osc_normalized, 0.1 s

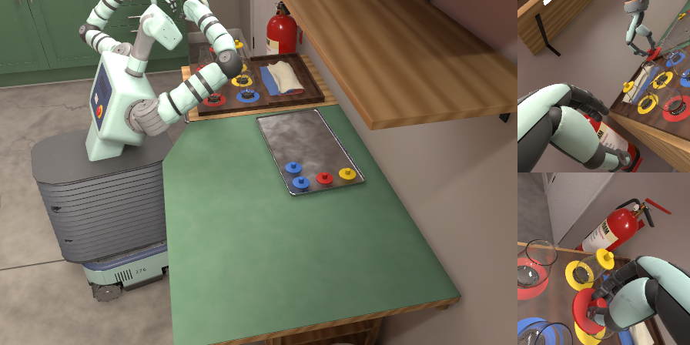R 508 98 177, -1 -1 -100, 88 47 -1, 8, tips 13 28 104, 18 48 105, 3 50 105. L 396 388 222, 34 -25 -91, -73 53 -42, 52, tips 13 -7 105, 18 -71 106, 4 -72 106. Base. Camera 3 -1502 943, 30 70 -65, 92 -40 0

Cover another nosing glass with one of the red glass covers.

[-0.014, 0.103, 0.000, -0.001, 0.001, 0.008, 1.00, 0.000, 0.000, 0.000, 0.000, 0.000, 0.000, 0.000, 0.000, 0.000, 0.000, 0.000, 0.000, 0.000, 0.000, 0.000, -0.29, 0.000, 0.000, 0.000, 0.000, 0.000, 0.000, 0.000, 0.000, 0.000, 0.000, 0.000, 0.000]
